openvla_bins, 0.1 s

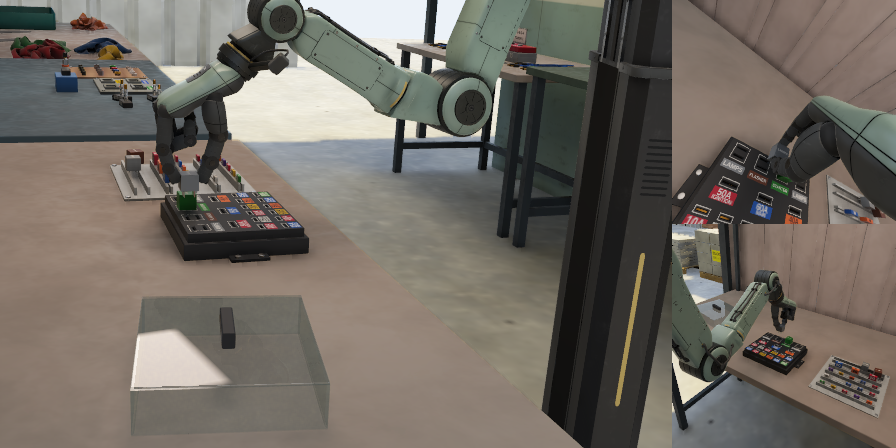R -217 -77 1265, -7 95 30, -96 1 -27, 11, tips 20 34 149, 21 75 150, 9 54 75, -14 52 67. Base. Camera 1269, 6 -95 -29

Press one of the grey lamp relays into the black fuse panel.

133 137 119 128 128 128 0 128 128 128 128 128 128 128 128 128 128 128 128 128 128 128
